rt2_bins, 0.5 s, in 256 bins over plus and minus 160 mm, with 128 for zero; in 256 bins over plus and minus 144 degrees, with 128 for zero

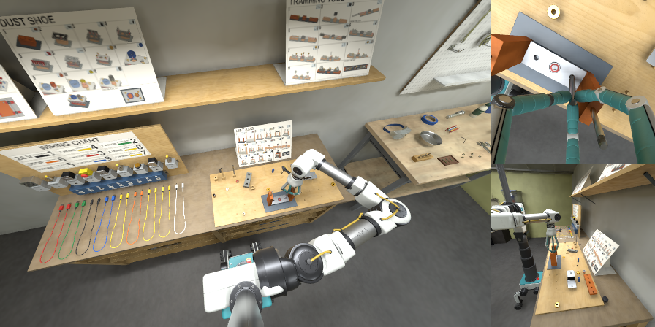R 377 -361 156, -1 -2 -100, -1 -100 2, 4, tips 0 -9 199, 8 4 199, -7 4 199. Base. Camera 49 -26 1084, 53 -11 -84, -21 -98 -1

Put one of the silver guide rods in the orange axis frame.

0 128 128 129 128 128 128 238 128 116 132 143 138 134 112 137 134 128 128 128
